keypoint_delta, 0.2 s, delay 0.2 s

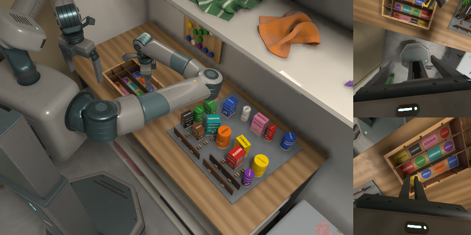R -132 1066 1035, 1 100 1, -6 -1 100, 14. L -355 838 881, 0 100 0, 89 0 -46, 128. Base. Camera 1177, 0 79 62, 100 0 0

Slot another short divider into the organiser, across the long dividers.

R563502407488500497511501495 L500500500 B500500500
